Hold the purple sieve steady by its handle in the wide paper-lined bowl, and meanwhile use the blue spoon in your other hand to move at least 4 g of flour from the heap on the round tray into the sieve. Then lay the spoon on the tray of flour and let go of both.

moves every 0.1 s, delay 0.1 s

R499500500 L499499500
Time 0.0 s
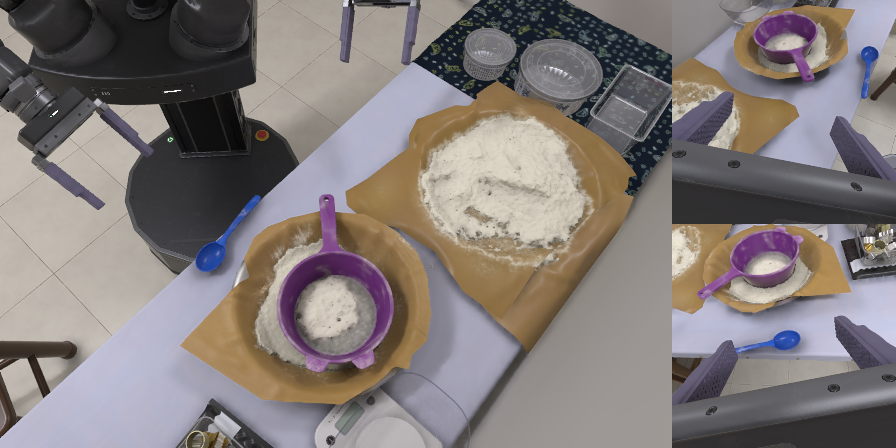C563 R415677359566564460451496413110e333575435 L520674421488558419409526532110e466579490

hold
hold
hold
L500500500
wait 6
R500497500 L499496500
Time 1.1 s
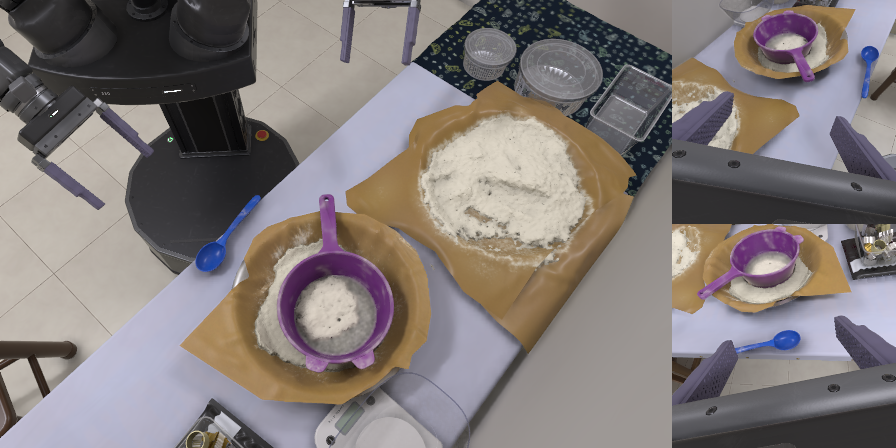C563 R415677359566564460451496413110e333575435 L520675421488558419409526532110e466579490

R500490500e500491501 L499490500e499491501
R499481500e500482500 L499482501e500482500
R499476500e499478501 L500477501e499478500
R499476500e498479502 L499476500e498479501
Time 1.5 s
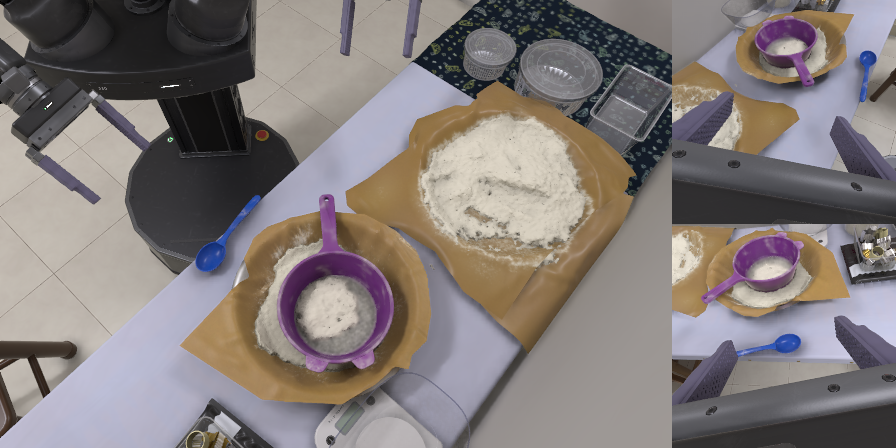C563 R415670359566564460451496413110e333569435 L520667421488558419409526532110e465573490

R499479500e500480501 L499478500e499480500
R499484500e502480497 L499484500e504480499
Re502488496 Le505488499
hold
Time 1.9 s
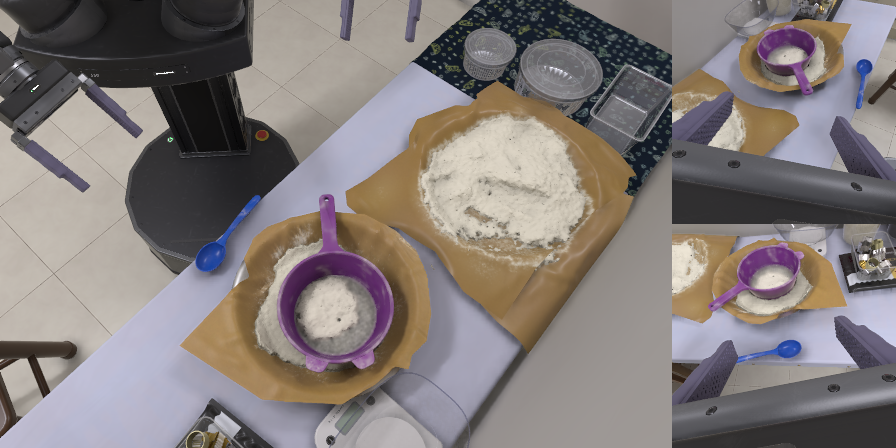C563 R415663359566564460451496413110e333561435 L520661421488558419409526532110e466565490

hold
hold
hold
hold
hold
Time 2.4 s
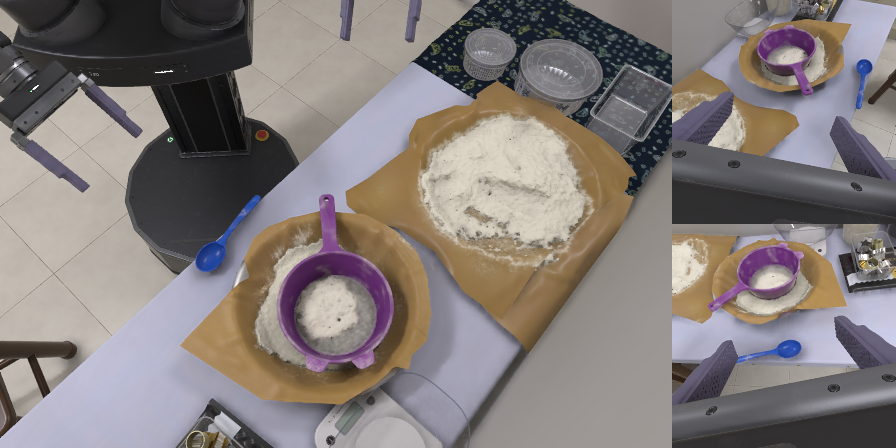C563 R415663359566564460451496413110e333561435 L520661421488558419409526532110e466565490

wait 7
L493504495501500500460
L486509489502501501460
L479516481504502501460
L475521475505502501500
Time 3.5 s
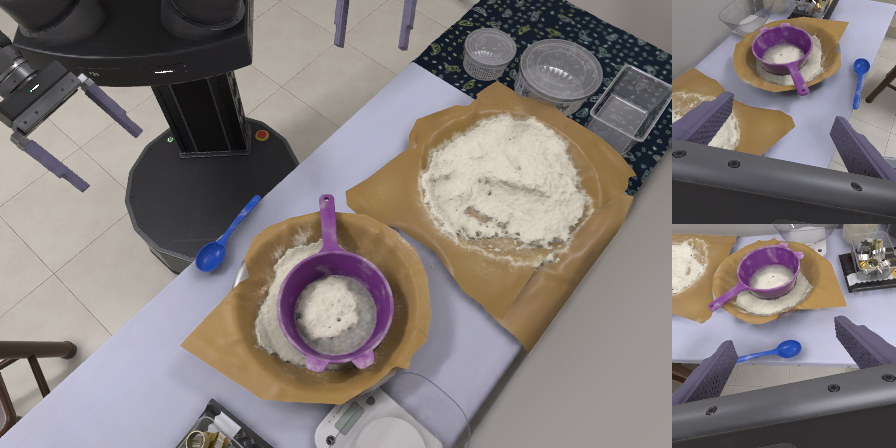C563 R415663359566564460451496413110e333561435 L515665416486560421409524534104e466565489

L475523471505502502460
L477524470505502502460
L479524468505502501462
L479524466505502501500
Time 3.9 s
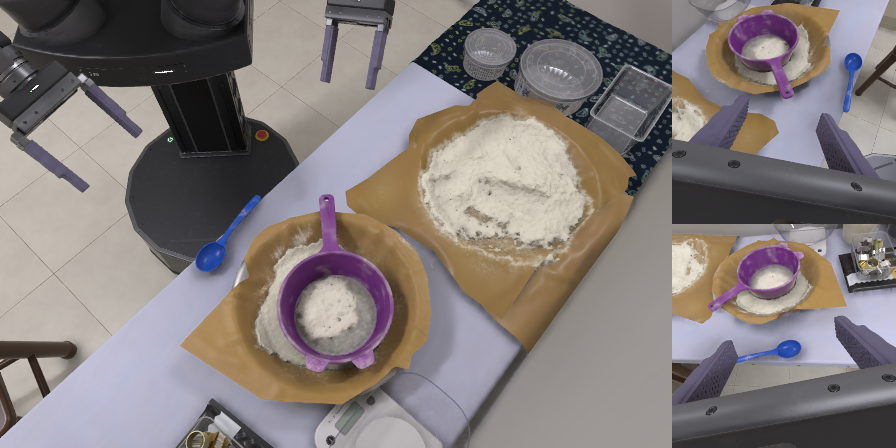C563 R415663359566564460451496413110e333561435 L505676403482566427410518539068e474565482

L478524464505502502500
L476524462505502502500
L472524462505501501500
L469523464505501501500
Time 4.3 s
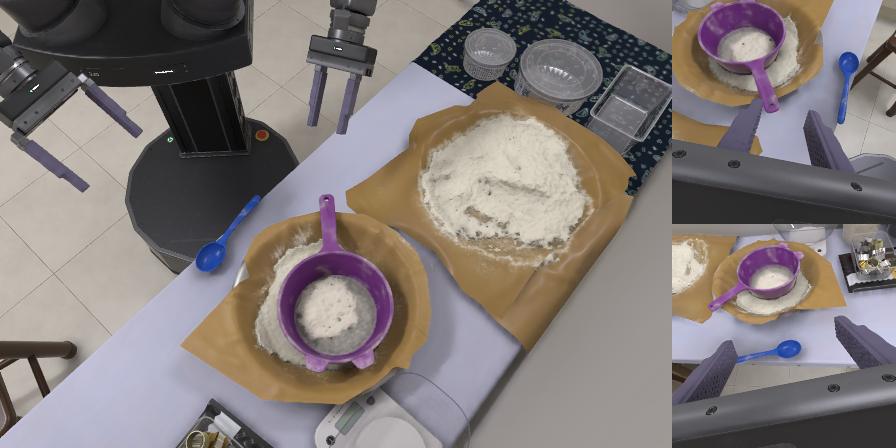C563 R415663359566564460451496413110e333561435 L494687386477571433411512543048e483565462

L466522467504501501500
L463522468503502501500
L461523472504502501500
L459524476504501501500
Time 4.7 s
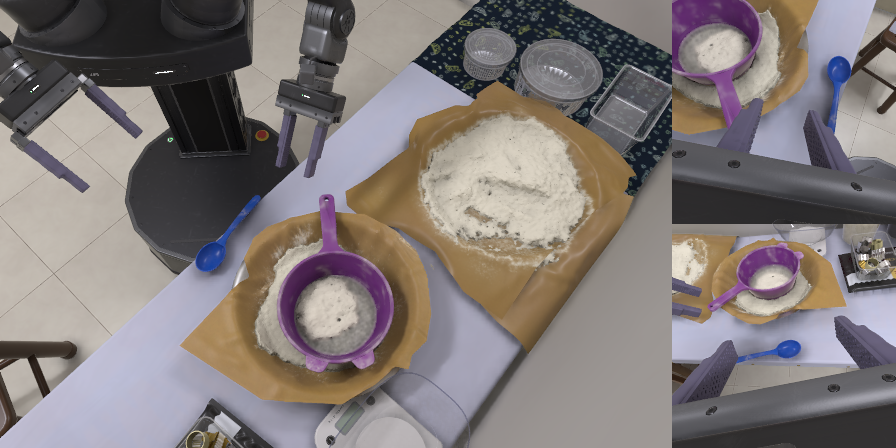C563 R415663359566564460451496413110e333561435 L478698372474575439412507546048e481567437

L458526481503501501500
L458528486503501501500
L460528492503501501500
L462527499503501501500
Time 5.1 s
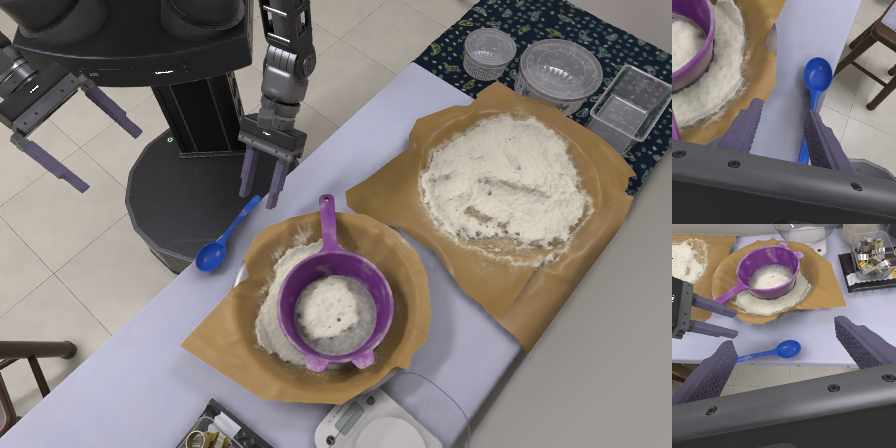C563 R415663358566564460451496413110e333561435 L460711365471578444413502548048e474574416

L470521504502501501500
L480513506501501501500
L490506505
hold
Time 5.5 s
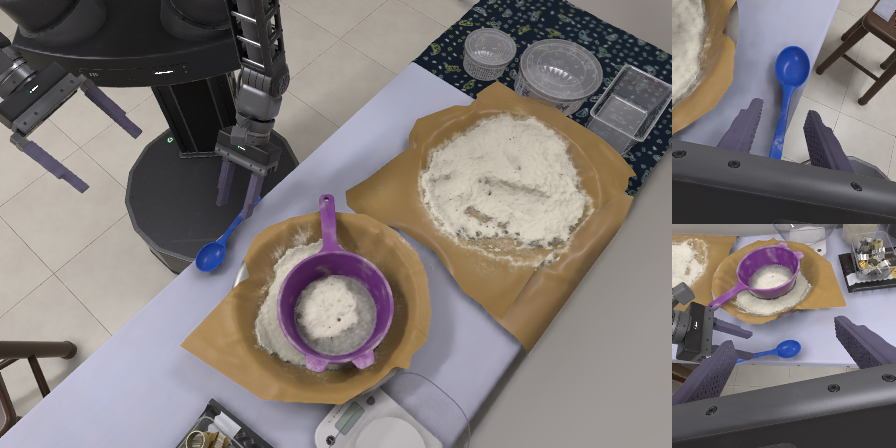C563 R415663359566564460451496413110e333561435 L450718366470579447413500549048e468580407

hold
hold
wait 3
L500498501
hold
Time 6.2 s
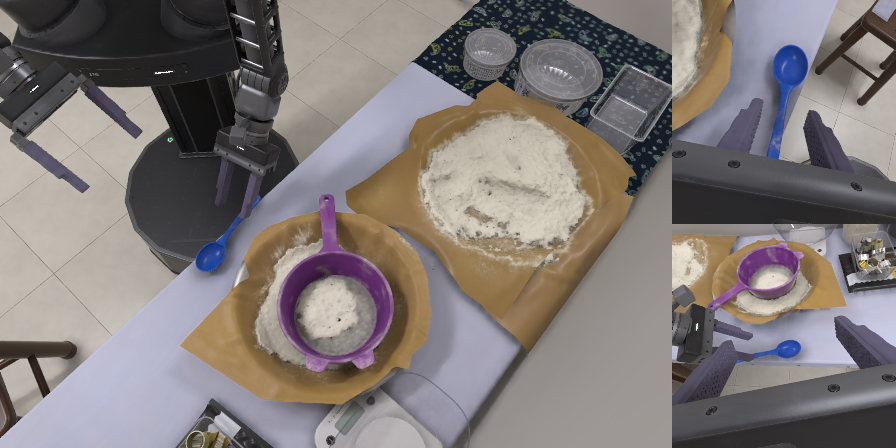C563 R415663359566564460451496413110e333561435 L450718367470579446413500549048e468579407

hold
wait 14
L500508502497500502486
L501517503495500503500
L502522503494500504500
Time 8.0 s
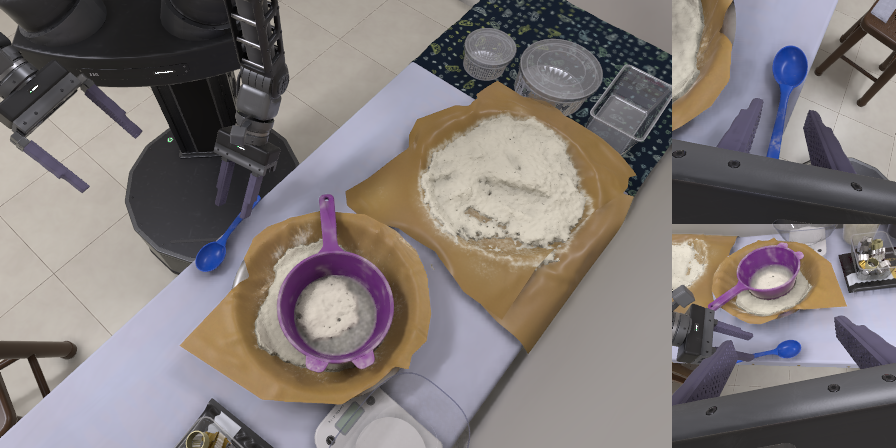C563 R415663359566564460451496413110e333561435 L450720367468577444413500549048e469585402

L502524504493499504500
L502522504495499502500
L502516503498500501500
L500508502
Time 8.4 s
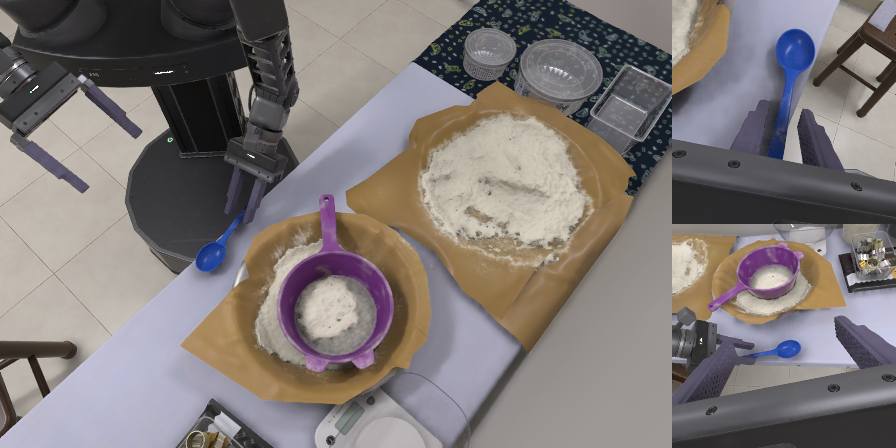C563 R415663358566564460451496413110e333561435 L451730368466571439413500549034e472600393

hold
hold
L500499501500500500466
hold
hold
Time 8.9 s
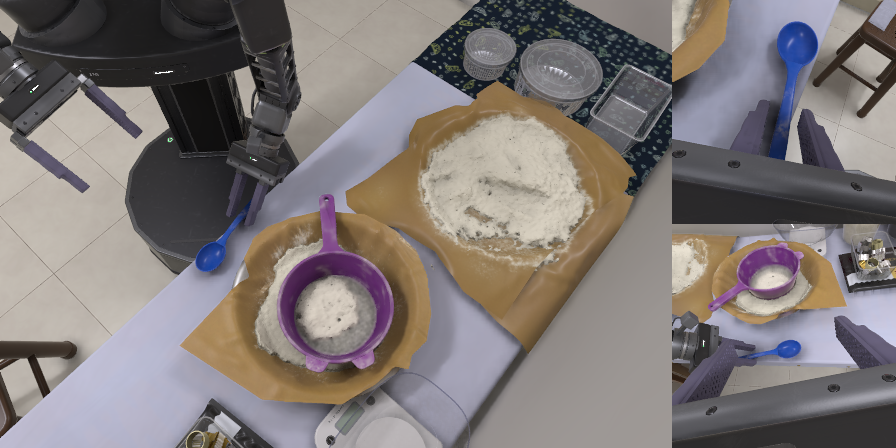C563 R415663359566564460451496413110e333561435 L451732368465571439413500549034e473601393

hold
hold
hold
hold
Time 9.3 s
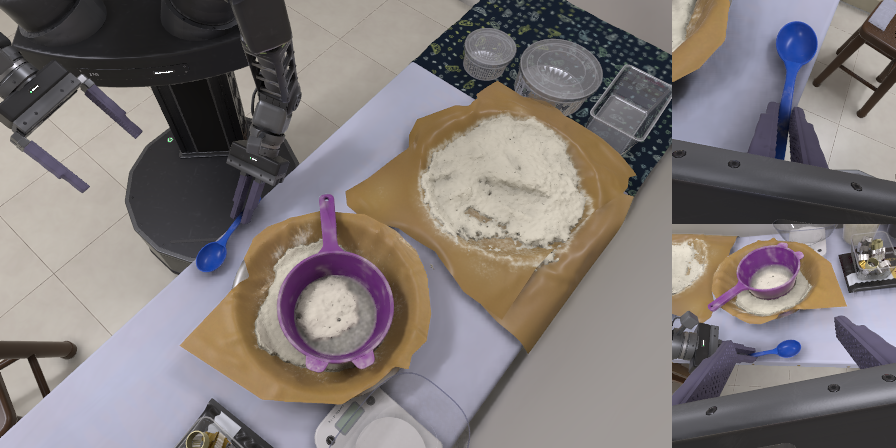C563 R415663359566564460451496413110e333561435 L451732368465571439413500549014e473601393

hold
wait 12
L500492497
L501483494500500499500
L502470492501500499500
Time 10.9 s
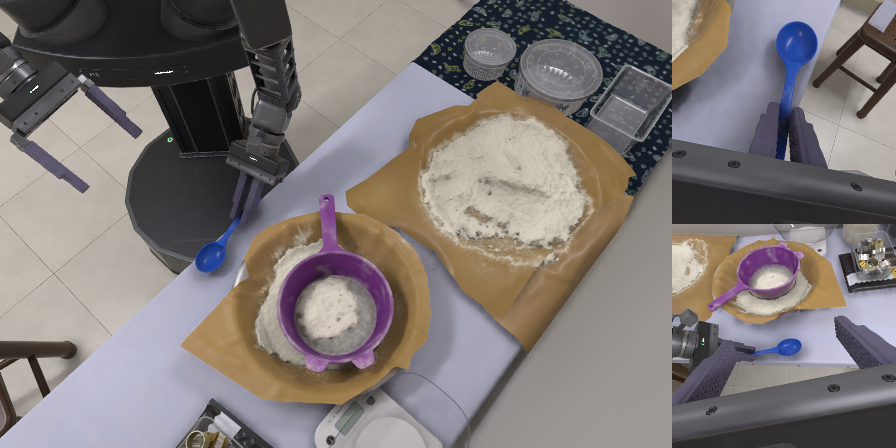C563 R415663359566564460451496413110e333561435 L452728367466571439413500549014e472596395

L503460491502500499500
L505454491502500499500
L508453491502499499500
R500499501 L517456495502498499500
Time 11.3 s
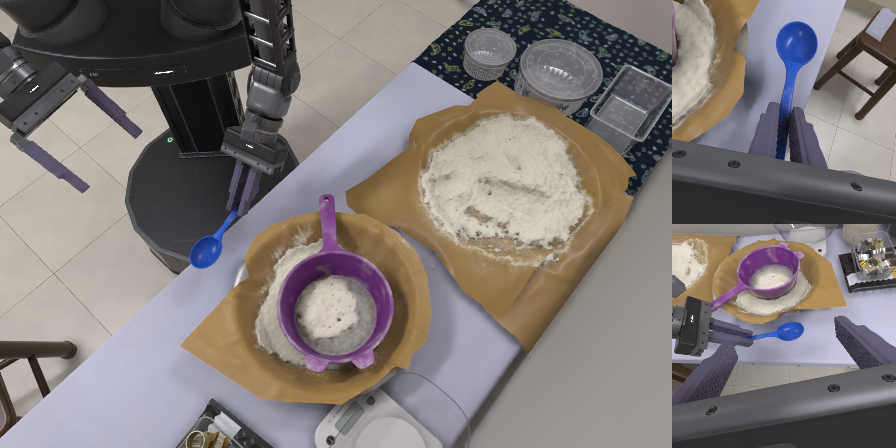C563 R415663359566564460451496413110e333561435 L454709363467574441413500549014e473575414

L527461502501497499500
L536471509500496500500
L542482516499496500500
L544491521498495500500
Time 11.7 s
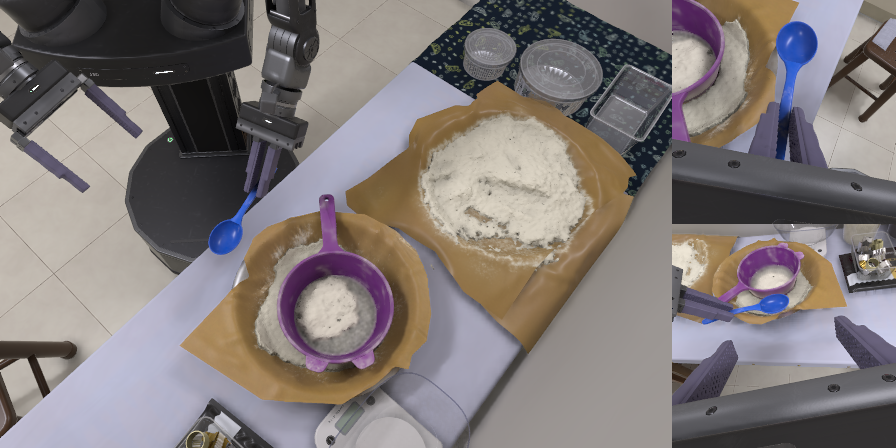C563 R415663359566564460451496413110e333561435 L469696366471574439410501544014e480567437

R501500501500501500460 L543497525498495501500
R507502501501503499460 L541499527498495501500
R515504501502505499460 L538499526499494500500
R522507501502508498500 L532499522499495500500
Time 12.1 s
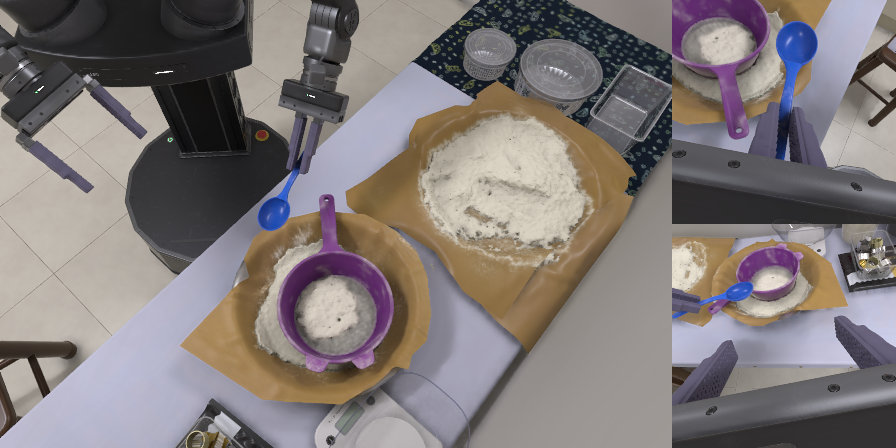C563 R418664359565564459448498415107e336561433 L488695378476572435407501536014e484567443

R525509501503510498460e534497494 L526500519499496500500
R528510500503511498464 L525500518499496500500
R535511499504514497500e560498504 L529499518498496500500e504504494
R539514499505517497500e574503514 L534499519498495501500
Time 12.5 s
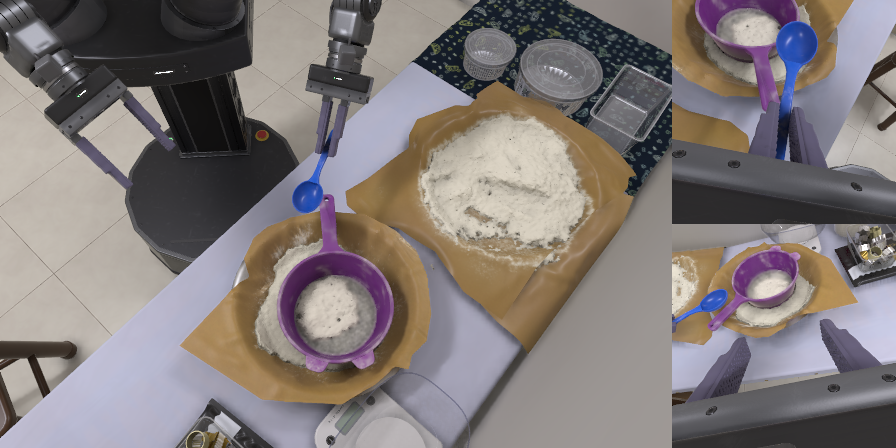C563 R432670359559565452434504425071e355560432 L500695386480571432405501530014e486568444

R543515500505517497500e584510528 L538499519498495501500
R543514500504517496500e585520540 L539499519498495500500
R544514500504518496500e578529545 L539499518498494500500
R544515500505518496500e565535540 L540498517498494500500
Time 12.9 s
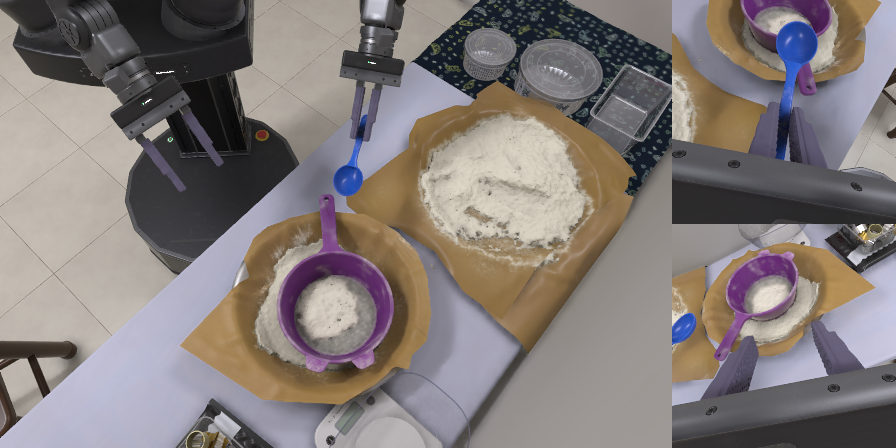C563 R451676359548566443418512445062e390568447 L517695394485569429402501522014e491572438

R544517500505517496500e552537531 L541498516498495500500
R543518501505517496500e542537520 L541499516498495500500
R543519501505516497500 L540499516498494500500e519516498
R542521501504515497500 L540498516498494500500e520514509
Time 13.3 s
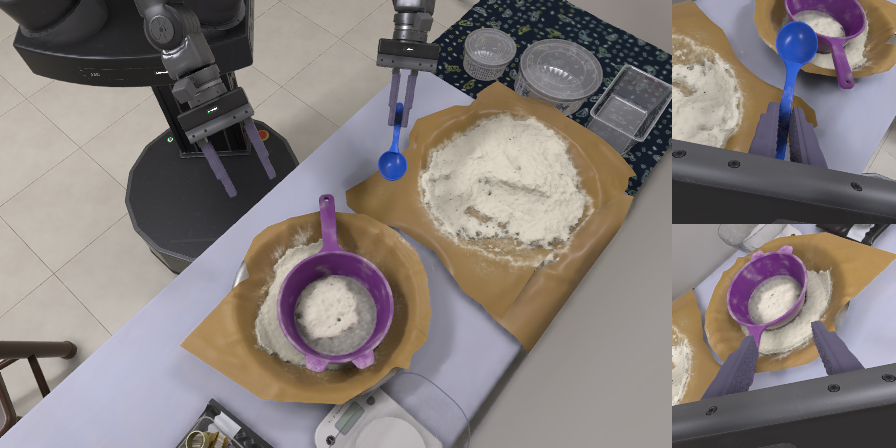C563 R471684359536569437407520468062e409584455 L536695402490566426401500514014e499579435

R541524502504514497500e526535493 L540498516498495500500e520513514
R540526502504512497500e521533484 L538498514498495500500e518513514
R535527501502509498500e518532479 L529498511499496500500e514510512
R530528501502506498500e514530478 L519499508499497500500e509507509
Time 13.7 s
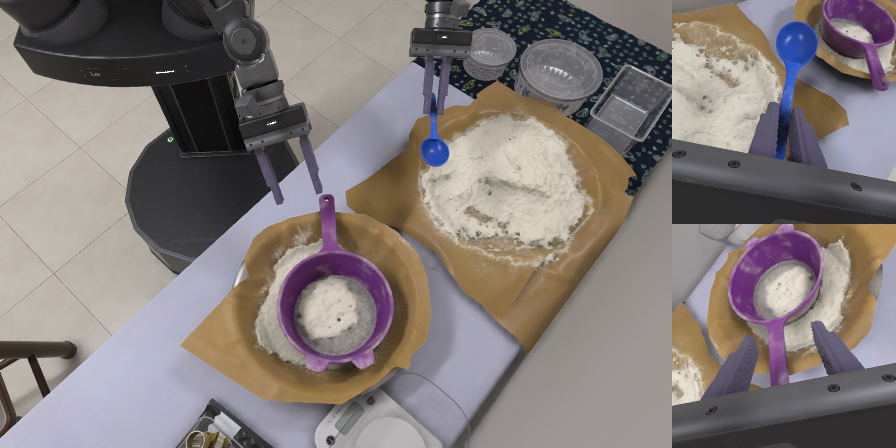C563 R489696360526571435404524487062e419599450 L552695408494565424400500507014e506585441

R523522501501504498500e510525481 L509499504
R514514501501502499500e506517487
R506505500e503509493
R501501501500500499500e501503497
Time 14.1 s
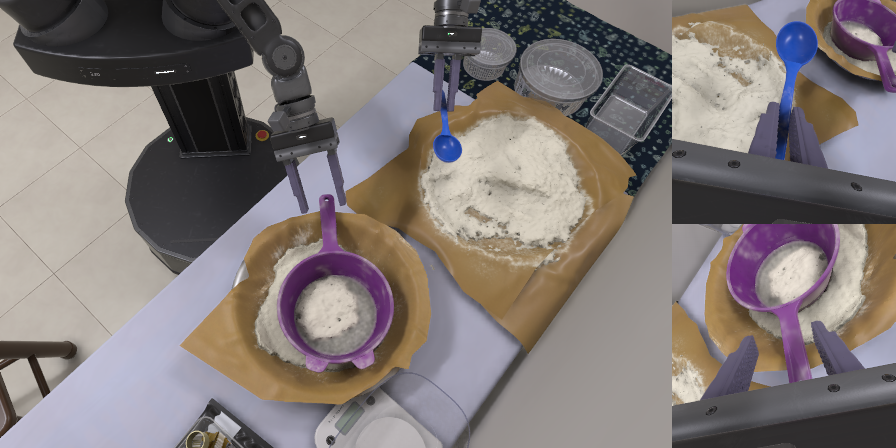C563 R497704360524572435404525492062e422606444 L555695409496564423400500506014e507585442

Re500500499
hold
hold
hold
R498498500
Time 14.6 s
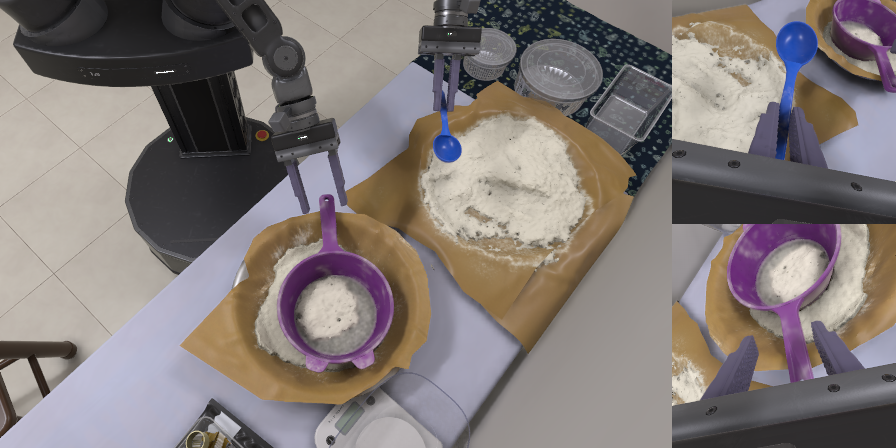C563 R497704360525572435404526492062e422606444 L555695409496564423400500506014e507585442

L498498500
hold
hold
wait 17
R500505498500500500492 L503501502500498500500
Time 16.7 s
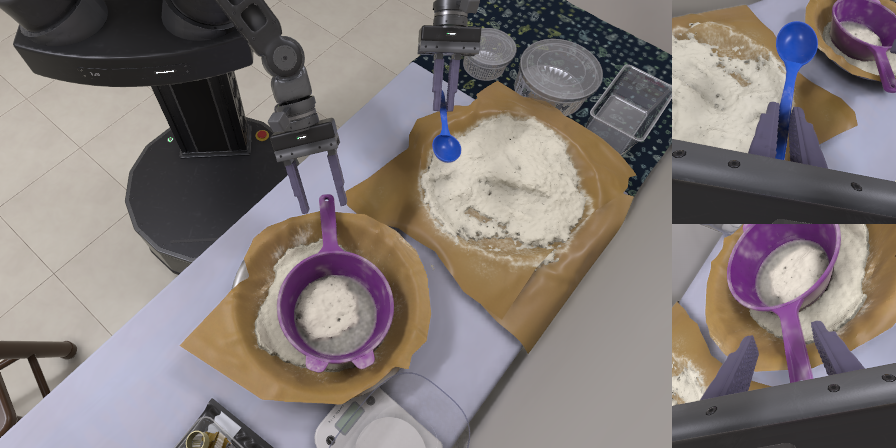C563 R496703360525572435404526492062e422606444 L555695409496564423400500506014e507585442

R501512494e502511488 L508503503500497500500e504504504
R502519491e502517482 L513506504500496500500e508507507
R503523490e504521482 L517508505500494500500
R503522490 L518508505500493499500
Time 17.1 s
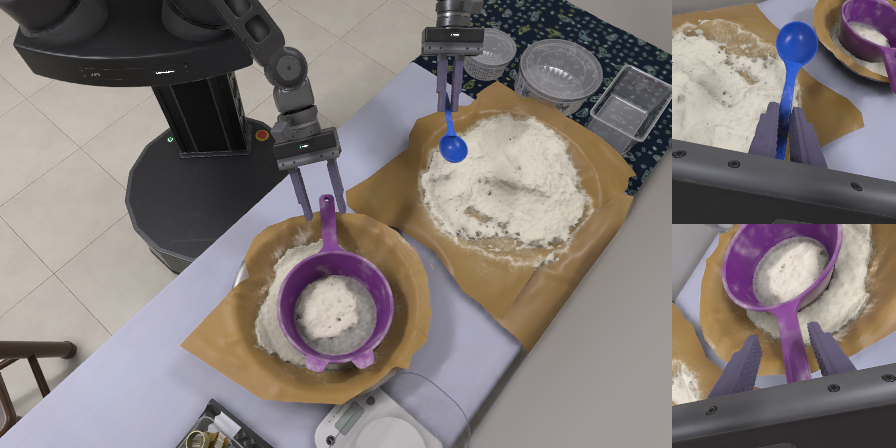C563 R498710357524572435404526492054e423612437 L559697410500564423400500500014e510588443

R503519490 L517508505500494499500
R502514492 L514506504500495500500
R501510494 L510504503500496500500
R501505497 L504502502
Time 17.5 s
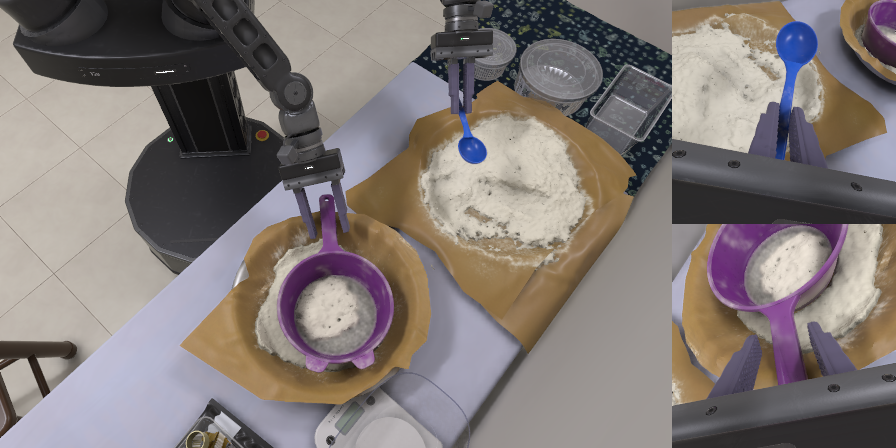C563 R499718352525572435404526492054e424620433 L567700412506564424400500492014e512591443

hold
hold
R498499501500501500460
R499499501500501500460
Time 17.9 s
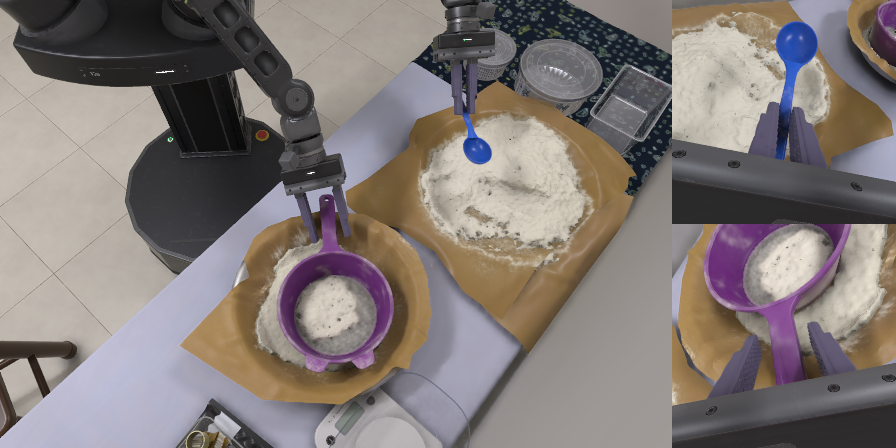C563 R499719352525572435404526492054e424621433 L567701412507564424400500491014e512592443

R499499501500500500460
hold
R499499500500500500460
R499499500500500500460
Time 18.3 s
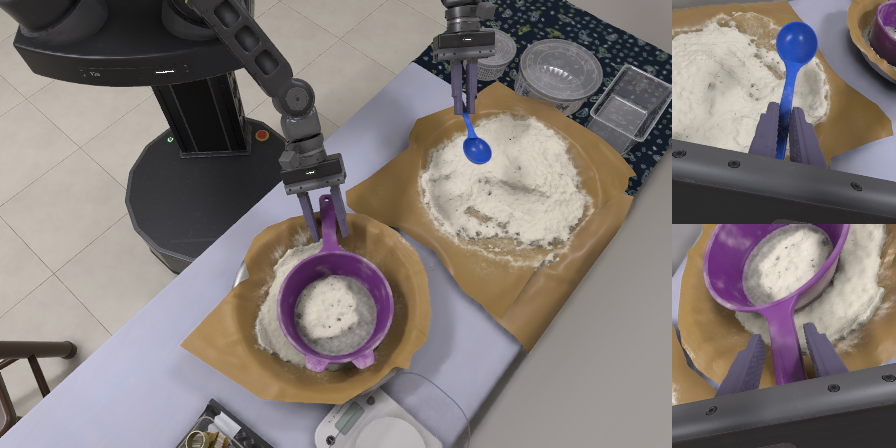C563 R499719352524572435404526493036e424621433 L567701412507564424400500491014e512592443

R499499501
R499499501
hold
hold
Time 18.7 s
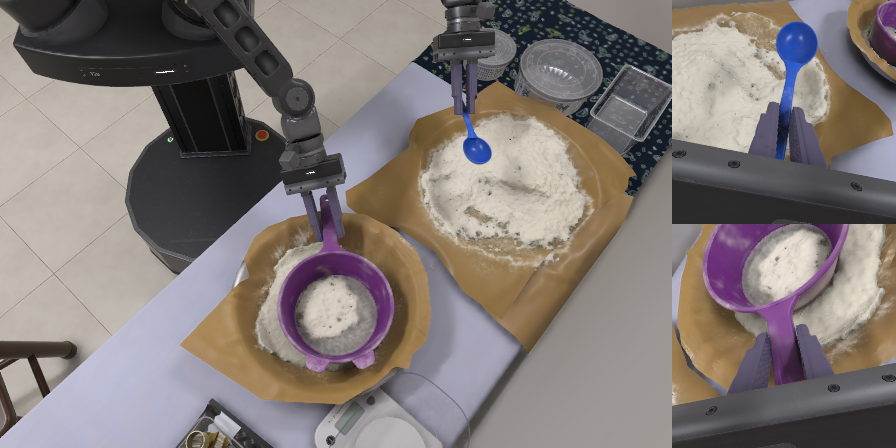C563 R499719352524572435404526493030e424621433 L567701412507564424400500491014e512592443

hold
hold
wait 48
L505498506505499501500
L511497513511497502500
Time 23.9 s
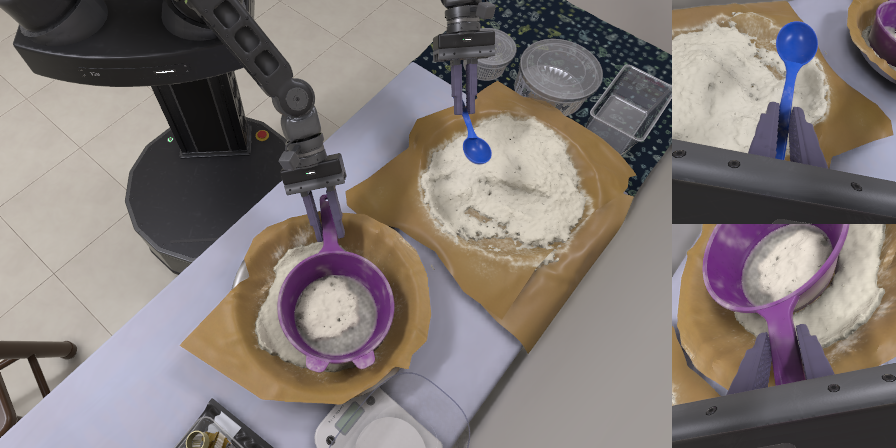C563 R499719352524572435404526493030e424621433 L568701413507567426400500490014e512591443

L518497519517495503500
L523497524523494505500
L528496525526493505500
L530496524527492505500
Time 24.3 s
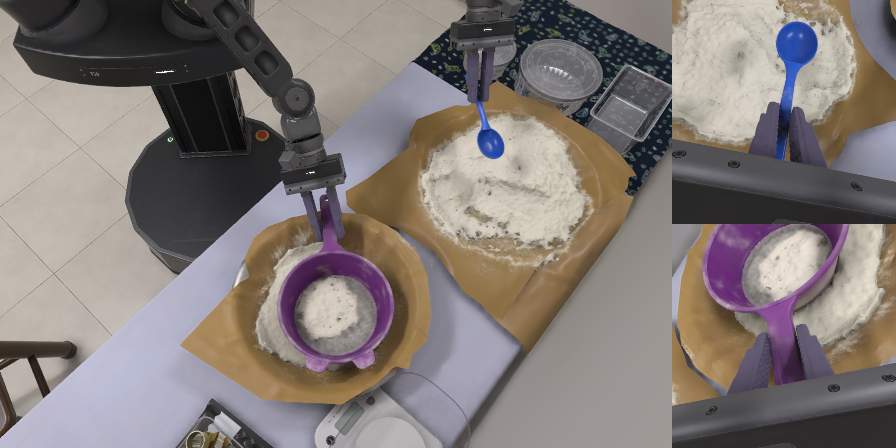C563 R499719352524572435404526493030e424621433 L578700423507587451402497481014e509589438

L531497521527492505500
L531499518527492504500
L527506510525494504500
L521512500521496504500
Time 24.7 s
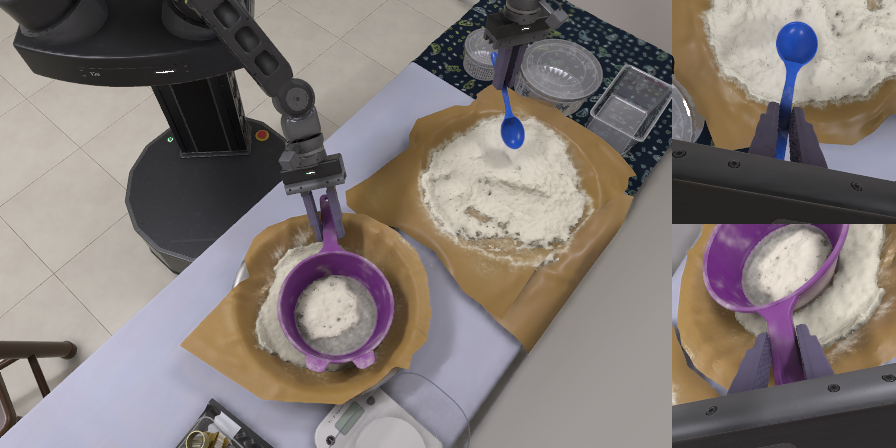C563 R499719352524572435404526493030e424621433 L592700430502599489405499470014e512601427

L513517491514497503500
L507518484508499501500
L505512480
L506506478499500500500
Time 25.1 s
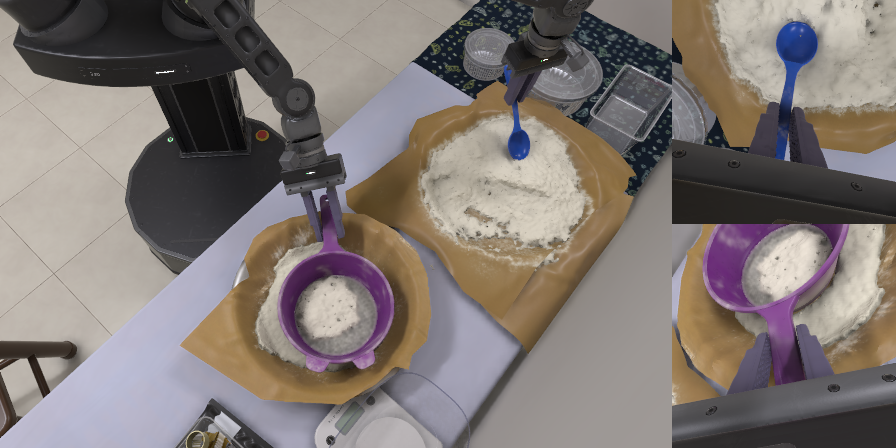C563 R499719352524572435404526493030e424620433 L597707424499600504405501468014e515615422

L506503478497500500500
L506502478497500499500
L506501479497500498500
L506502480495500498500
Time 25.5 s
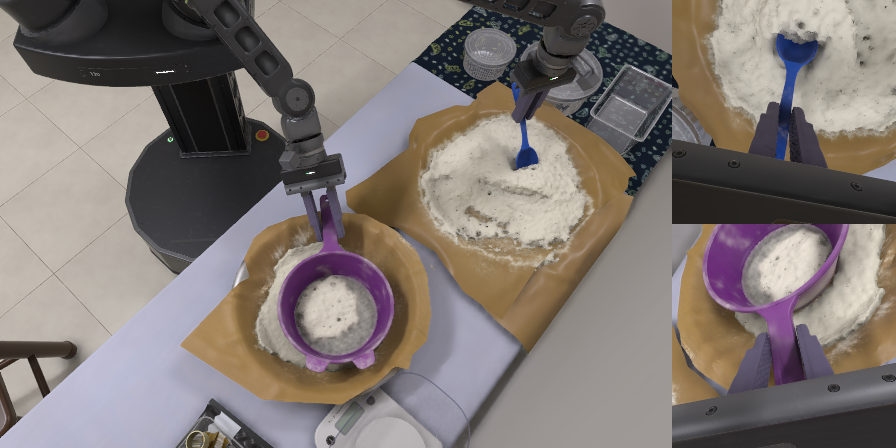C563 R499719352524572435404526493030e424621433 L600709414500600501405500467014e517621423

L504506486490500497500
L502511494485500495500
L500515499480500493500e500482506
L498519502477500492500
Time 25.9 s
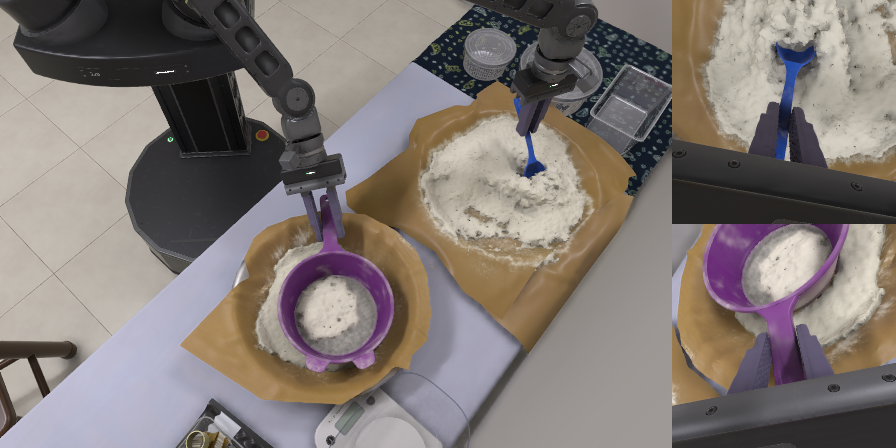C563 R499719352524572435404526493030e424621433 L602714410507598480405500467014e517617425

L498521503476500492500
L498520501475501492500
L499513501475501492500
L499505501475500492500
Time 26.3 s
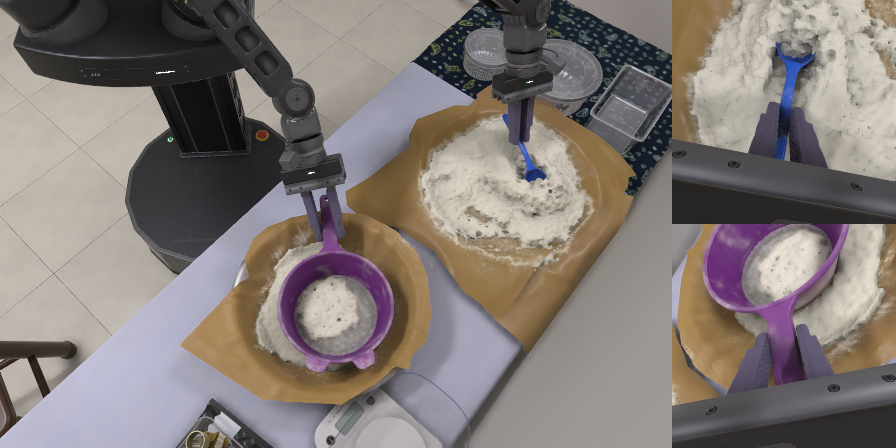C563 R499719352524572435404526493030e424621433 L601723410518582446405500468014e522615438

L499497499477500492500
L500490498481500493500
L500480498487500495500
L499473499492500497500
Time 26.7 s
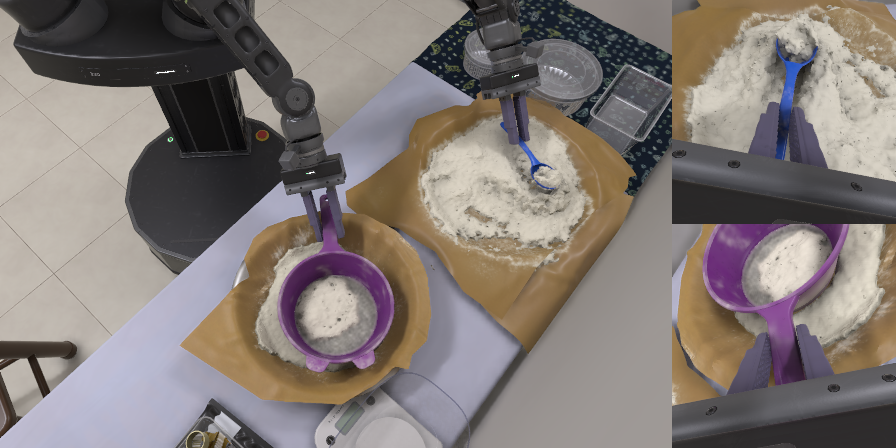C563 R499719352524572435404526493030e424621433 L602719409526562426406500467014e524617447

L499472499495501499500
L499477499496501499500
L499486499
L499495500
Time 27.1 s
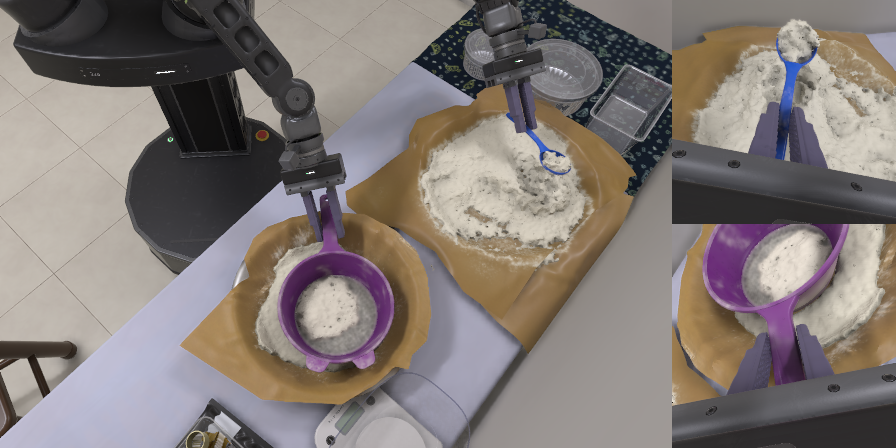C563 R499719352524572435404526493030e424621433 L602710409527557422405500468014e523612449

hold
hold
hold
hold
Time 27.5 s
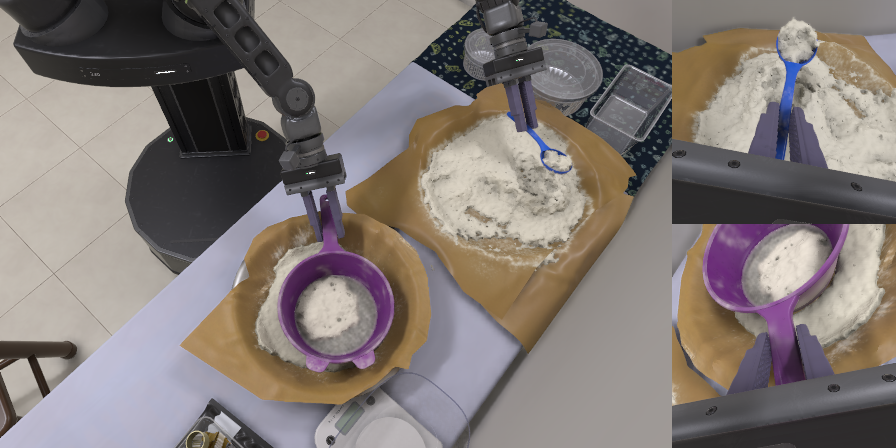C563 R499719352524572435404526493030e424621433 L602710409527557422405500468014e523612449

hold
hold
hold
hold
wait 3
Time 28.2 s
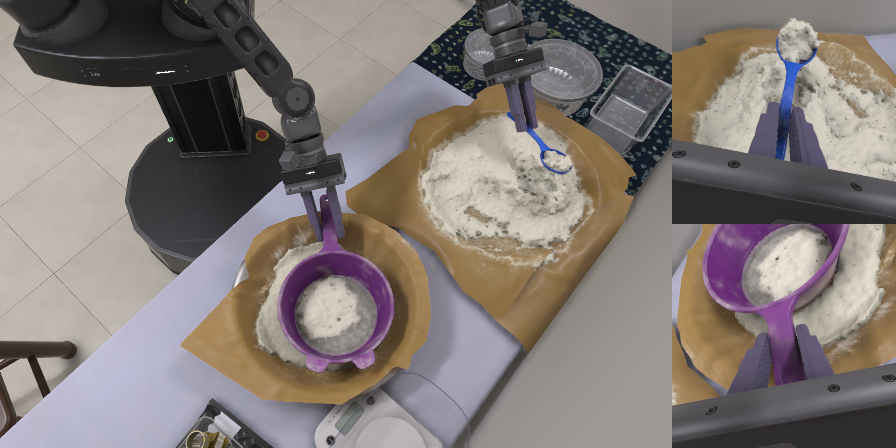C563 R499719352524572435404526493030e424621433 L602710409527557422405500468014e523612449

hold
hold
hold
hold
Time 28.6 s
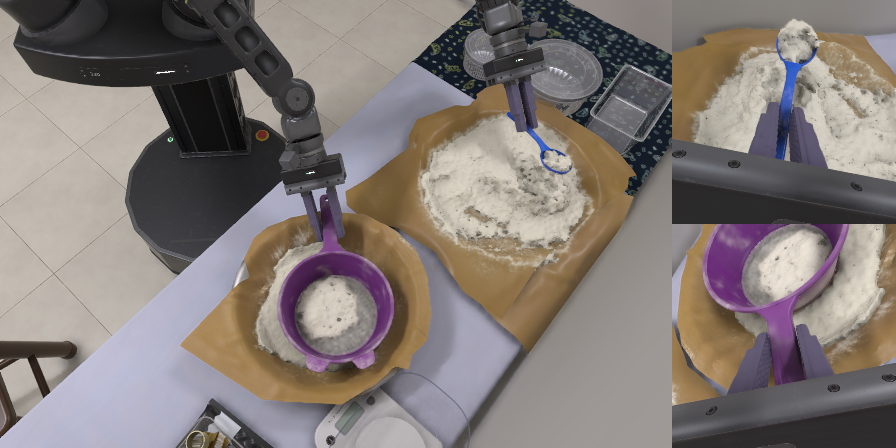C563 R499719352524572435404526493030e424621433 L602710409527557422405500468014e523612449

hold
hold
hold
hold
